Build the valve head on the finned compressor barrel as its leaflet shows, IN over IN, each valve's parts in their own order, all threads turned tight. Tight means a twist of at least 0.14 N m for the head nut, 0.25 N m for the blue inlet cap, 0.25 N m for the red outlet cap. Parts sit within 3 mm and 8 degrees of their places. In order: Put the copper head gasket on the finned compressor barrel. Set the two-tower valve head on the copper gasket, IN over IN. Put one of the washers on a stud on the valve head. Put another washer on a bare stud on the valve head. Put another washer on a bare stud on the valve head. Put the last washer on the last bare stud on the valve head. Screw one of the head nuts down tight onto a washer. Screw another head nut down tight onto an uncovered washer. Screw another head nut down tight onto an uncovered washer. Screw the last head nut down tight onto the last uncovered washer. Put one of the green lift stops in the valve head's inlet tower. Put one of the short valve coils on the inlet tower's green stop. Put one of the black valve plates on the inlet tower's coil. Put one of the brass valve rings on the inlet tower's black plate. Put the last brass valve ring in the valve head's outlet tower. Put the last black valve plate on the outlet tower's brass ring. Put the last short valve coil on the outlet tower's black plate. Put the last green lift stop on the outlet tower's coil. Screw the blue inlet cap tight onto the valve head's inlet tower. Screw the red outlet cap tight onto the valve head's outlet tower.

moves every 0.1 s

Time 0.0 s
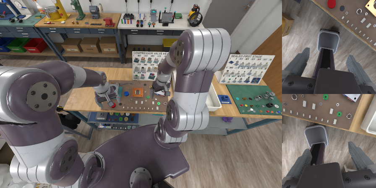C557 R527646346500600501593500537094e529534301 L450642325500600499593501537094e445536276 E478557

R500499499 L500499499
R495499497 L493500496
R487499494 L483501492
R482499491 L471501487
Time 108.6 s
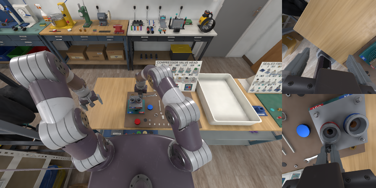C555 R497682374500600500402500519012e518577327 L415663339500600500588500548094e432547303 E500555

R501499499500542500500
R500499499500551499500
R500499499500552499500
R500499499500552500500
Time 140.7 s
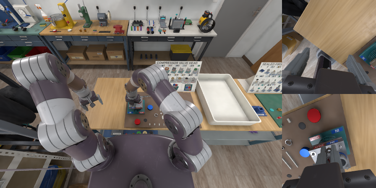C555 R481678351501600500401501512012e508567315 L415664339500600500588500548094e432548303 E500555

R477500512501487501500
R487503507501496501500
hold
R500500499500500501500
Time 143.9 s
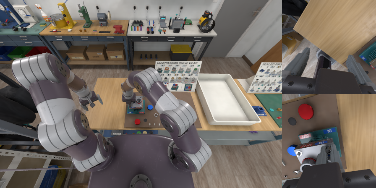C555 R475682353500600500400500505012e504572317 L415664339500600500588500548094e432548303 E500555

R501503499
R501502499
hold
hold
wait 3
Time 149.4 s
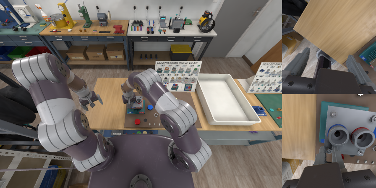C555 R476684353500600500593500538018e504574317 L415664339500600500588500548094e432548303 E500555

R501499499499448501500
R501499499500448501500
R501499499500448500500
R501499499500448500500
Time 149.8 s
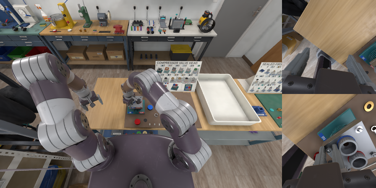C555 R476684353500600500537500593018e504574317 L415664339500600500588500548094e432548303 E500555

R501500499500448501500
R501499499500448501500
R502499499500448500500
R501499499501448500500
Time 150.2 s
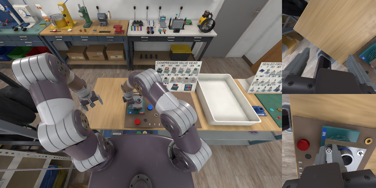C555 R476684353500600500459500591018e504574317 L415664339500600500588500548094e432548303 E500555

R501500499500447501500
R501499499500448501500
R501499499500448500500
R501499499500448500500
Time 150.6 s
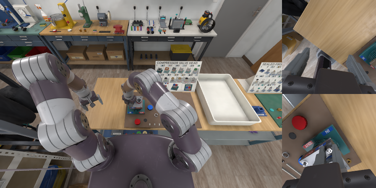C555 R476684353500600500406500533018e504574317 L415664339500600500588500548094e432548303 E500555

R501499499500452501500
R501499499500470501500
hold
hold
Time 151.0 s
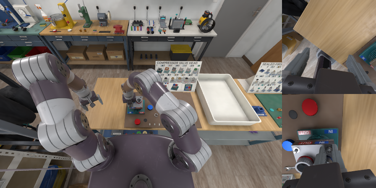C555 R476684353500600500401500487018e504574317 L415664339500600500588500548094e432548303 E500555

hold
R501499499500500500490
hold
hold
hold
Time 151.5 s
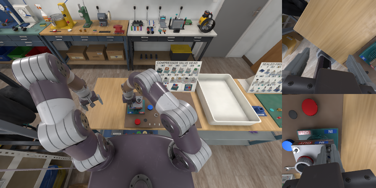C555 R476684353500600500401500487012e504574317 L415664339500600500588500548094e432548303 E500555

R501499499500512500500
R501499499500533500500
R501499499501547500500
R501499499501552499500
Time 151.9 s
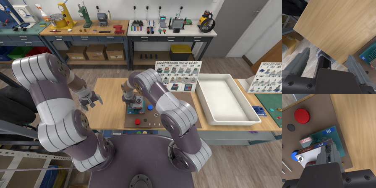C555 R476684353500600500405500531012e504574317 L415664339500600500588500548094e432548303 E500555

R501499499500552499500
R501499499500552500500
R501499499500552500500
R501499499500552500500
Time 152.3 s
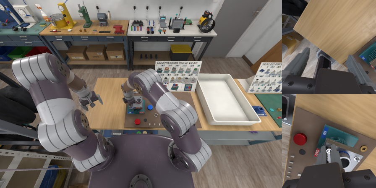C555 R476684353500600500456500590012e504574317 L415664339500600500588500548094e432548303 E500555

R501499499500552500500
R501499499500553500500
R501499499500553499500
R501499500500552499500
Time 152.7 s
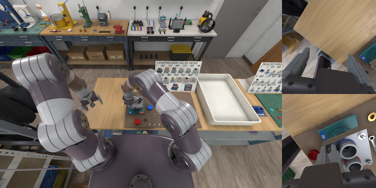C555 R476684353500600500535500594012e504574317 L415664339500600500588500548094e432548303 E500555

R501499500500551500500
R501499500501552500500
R501499500501553500500
R501499500500552500500
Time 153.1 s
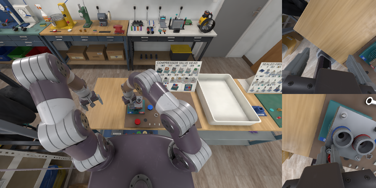C555 R476684353500600500591500540012e504574317 L415664339500600500588500548094e432548303 E500555

R501499500500552500500
R501499500501551499500
R501499500501552499500
R501499500501552500500
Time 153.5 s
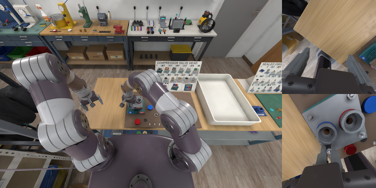C555 R476684353500600500593499462012e504574317 L415664339500600500588500548094e433548303 E500555

R502499500500553500500
R502499500500553500500
R502499500501551499500
R502499500501552499500
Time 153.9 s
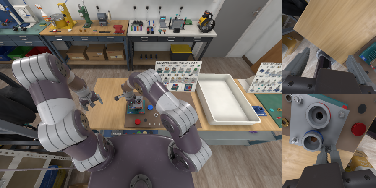C555 R476684353500600499536500407012e505574317 L415664339500600500588500548094e433548303 E500555

R502499500500552499500
R502499500500552499500
R502499499501541499500
R502499499501519500500
